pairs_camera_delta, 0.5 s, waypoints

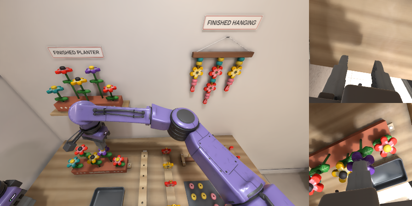R -241 198 475, 0 80 60, 97 14 -18, 0. L -488 379 383, 0 80 60, 100 -2 3, 40. Base. Camera 644, 0 -80 -60

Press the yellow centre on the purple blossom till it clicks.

R: position x=+5 y=-3 z=+7 rotation rx=+0.0 ry=+0.3 rz=-0.4 grip=+1 | L: position x=-1 y=+0 z=+2 rotation rx=-0.1 ry=+0.0 rz=-0.1 | base forward=+0 left=+0 turn_left=+0.0
